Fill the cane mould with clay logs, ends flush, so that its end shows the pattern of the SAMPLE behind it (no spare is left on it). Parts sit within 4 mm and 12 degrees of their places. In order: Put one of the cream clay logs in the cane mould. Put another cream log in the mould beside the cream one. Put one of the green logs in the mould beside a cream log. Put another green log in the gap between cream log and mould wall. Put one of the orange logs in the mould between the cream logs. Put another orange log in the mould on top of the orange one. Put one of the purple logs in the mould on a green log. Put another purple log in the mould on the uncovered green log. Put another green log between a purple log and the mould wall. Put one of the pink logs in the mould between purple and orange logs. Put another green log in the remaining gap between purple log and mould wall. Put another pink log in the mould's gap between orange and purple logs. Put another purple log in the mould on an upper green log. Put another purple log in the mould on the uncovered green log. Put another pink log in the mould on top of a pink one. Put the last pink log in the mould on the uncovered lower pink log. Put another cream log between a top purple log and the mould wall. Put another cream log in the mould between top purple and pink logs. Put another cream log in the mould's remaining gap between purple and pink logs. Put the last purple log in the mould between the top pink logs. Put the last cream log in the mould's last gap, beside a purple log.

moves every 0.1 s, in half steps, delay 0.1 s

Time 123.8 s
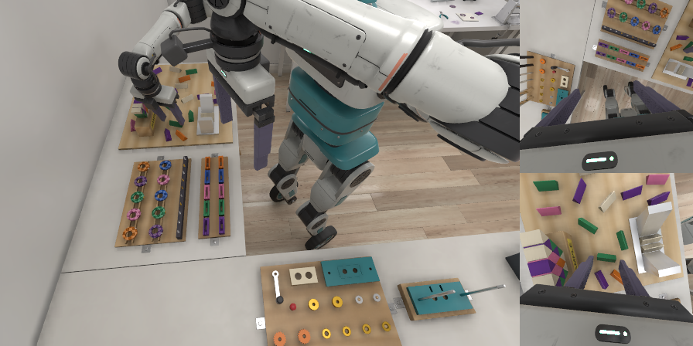C556 R427662415506596526597500475062e451587466 L495594331500600500448500586128e560540296

R500526500
R500512500
hold
hold
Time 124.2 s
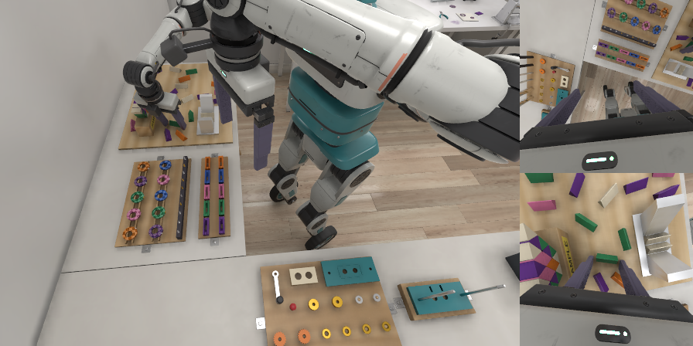C556 R427667415506596526597500476062e451590466 L495594331500600500448500586128e560540296

hold
R500500500500500500484
hold
hold
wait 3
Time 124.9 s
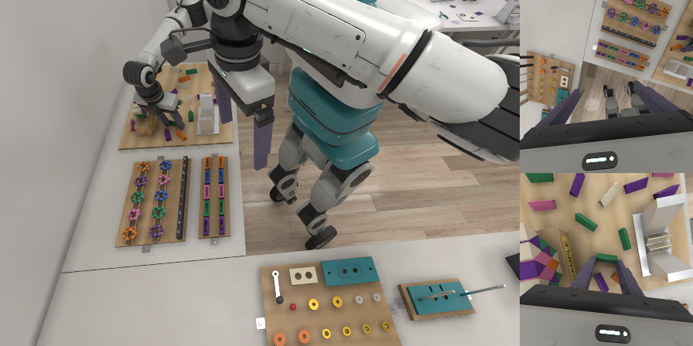C556 R427667415506596526597500476050e451590466 L495594331500600500448500586128e560540296

R500486500497500499500
R500460500496498501500
R503444501488496503500
R508444502477492505500
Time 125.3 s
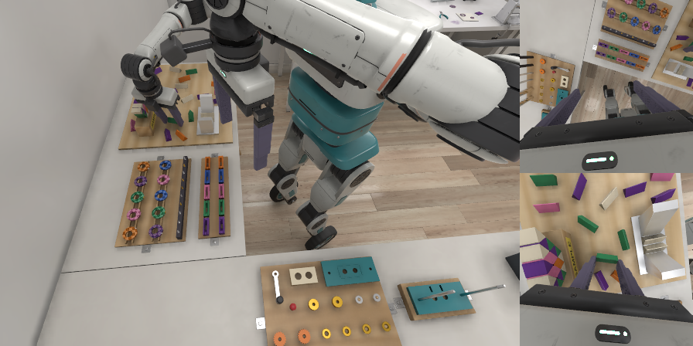C556 R427662415505597523597500477050e451588467 L495594331500600500448500586128e560540296

R513450501468490507500
R517456501466490506500
R526462500466488503500
R534468501466488503500
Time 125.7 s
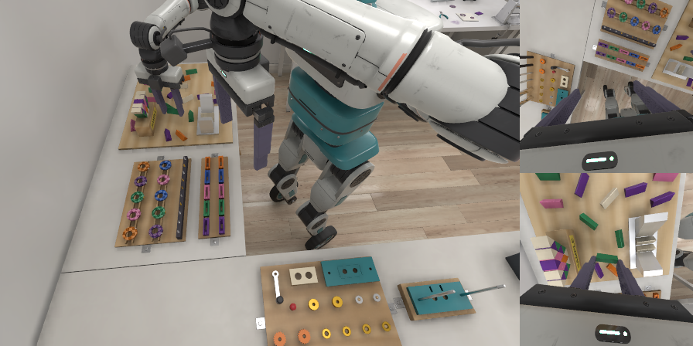C556 R430651415499600499599501484050e455584484 L495594331500600500448500586128e560540296

R540476502466488503500
R544482502465488502500
R546490501465490502500
R549498501465490502500
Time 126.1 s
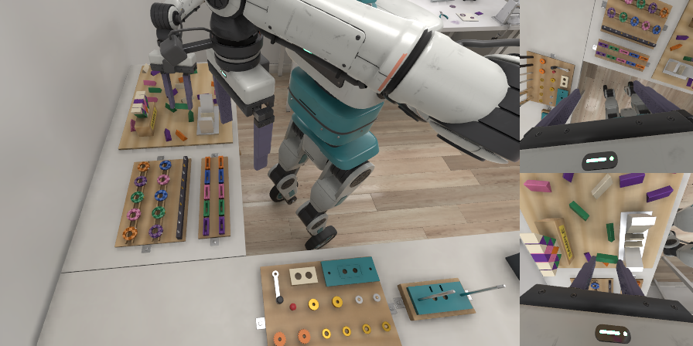C556 R439646415498596473600501493050e464584502 L495594331500600500448500586128e560540296

R549506501466488499500
R547512502466488499500
R544518502466488499500
R542524501465488497500
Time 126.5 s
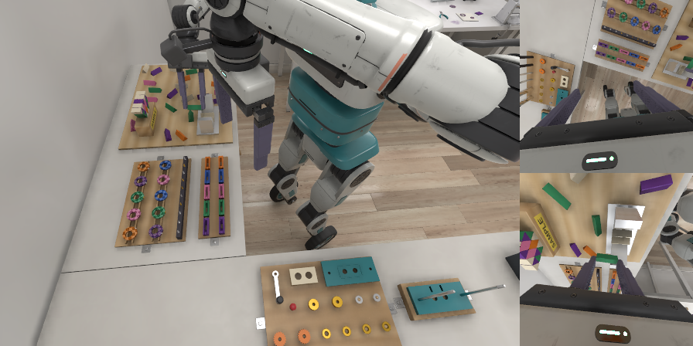C556 R450648416501586449600500502050e478583517 L495594331500600500448500586128e560540296

R536530500467490498500
R526534500471490500500
R514530500480494499500
R504516502
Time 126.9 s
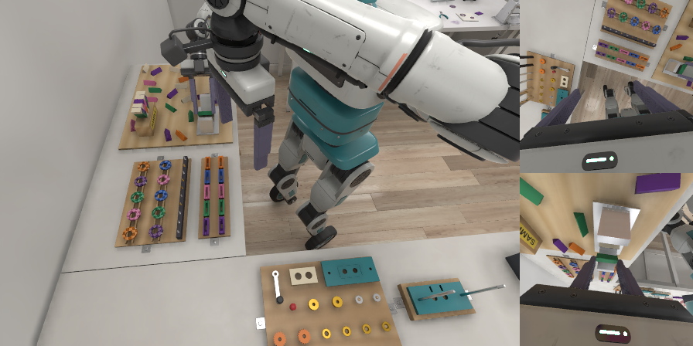C556 R457654416506572431600500509050e488581524 L495594331500600500448500586128e560540296

hold
hold
hold
R500512500
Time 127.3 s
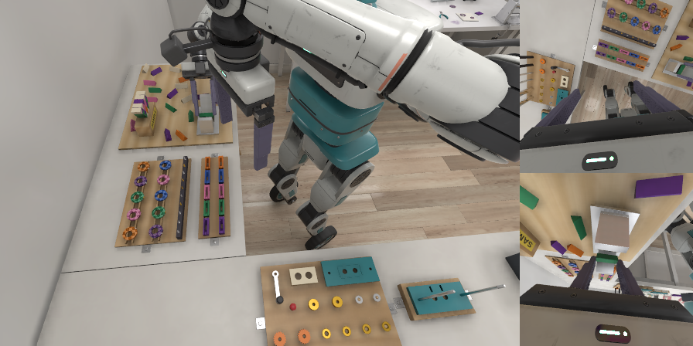C556 R457655416507571430600500509050e488581524 L495594331500600500448500586128e560540296

R500526500
R500524500
R500516500
R500508500
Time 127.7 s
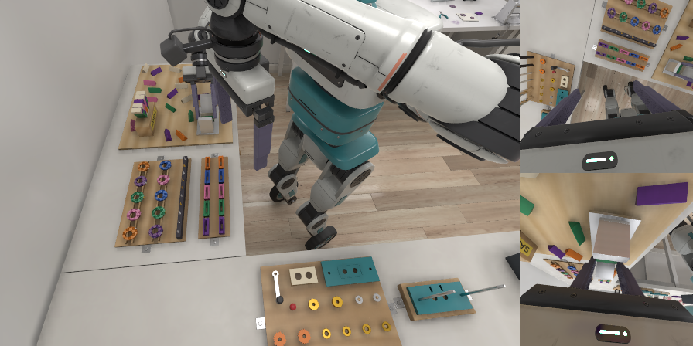C556 R457660416507571430600500510050e487581523 L495594331500600500448500586128e560540296

hold
hold
R500500500500498500512
hold
hold
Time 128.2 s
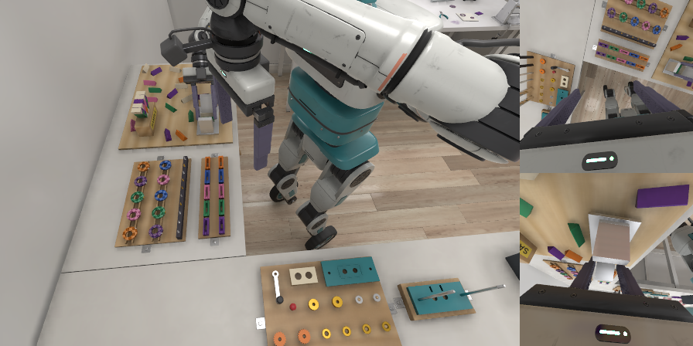C556 R457660416507571430599500510050e486582523 L495594331500600500448500586128e560540296

hold
hold
hold
R500496500
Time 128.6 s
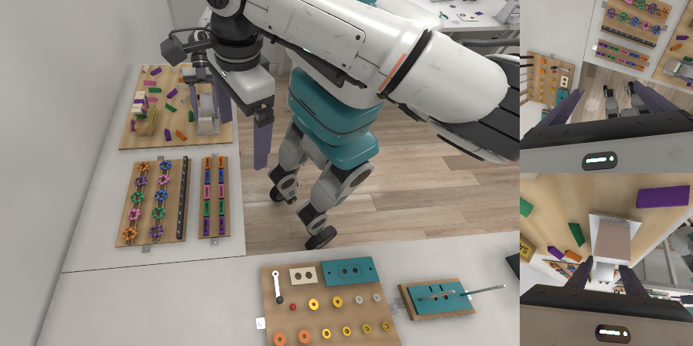C556 R457660416508571430599500510062e486582523 L495594331500600500448500586128e560540296

R500476500500502500500
R497452502501504502500
R488440508508514502500
R477440515513526501500
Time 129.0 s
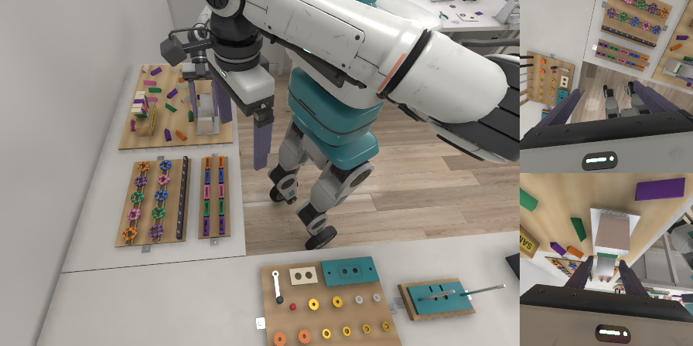C556 R456655416506571430600500509062e488580524 L495594331500600500448500586128e560540296

R462456525514530500500
R448474534515530497500
R442492536514530496500
R441504537515530497500
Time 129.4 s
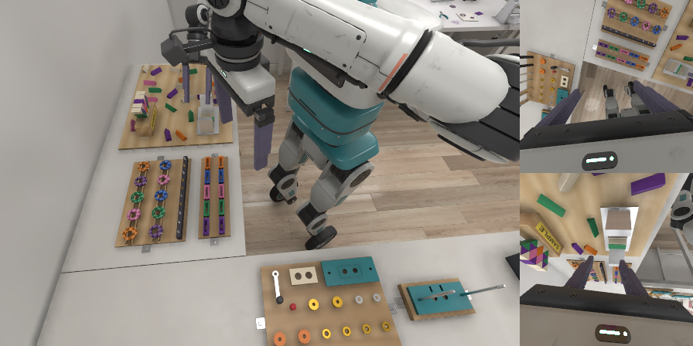C556 R449645422492578438599500488062e492578526 L495594331500600500448500586128e560540296

R442514539515530497500
R443520538514532496500
R445524536516532494500
R447528535514530493500
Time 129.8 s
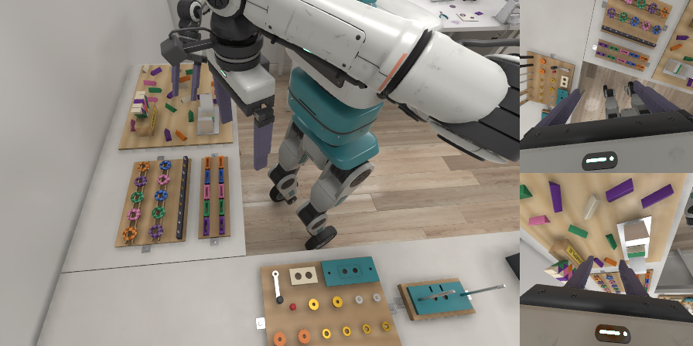C556 R437647429483584449595500468062e490579525 L495594331500600500448500586128e560540296

R447530535514530493500
R448532534513530494500
R457534529511524495500
R465534523508516494500
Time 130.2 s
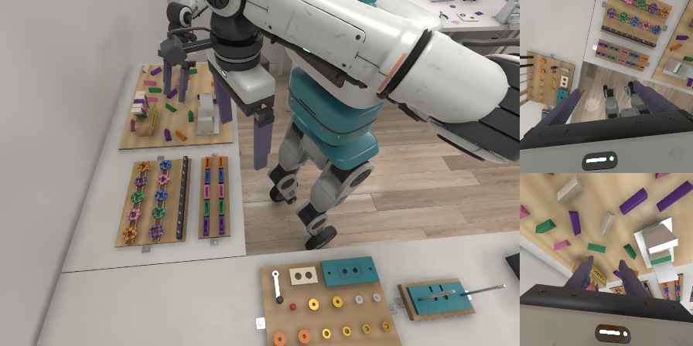C556 R425653437477590463585500447062e484582521 L495594331500600500448500586128e560540296

R480522513505510497500
hold
hold
hold
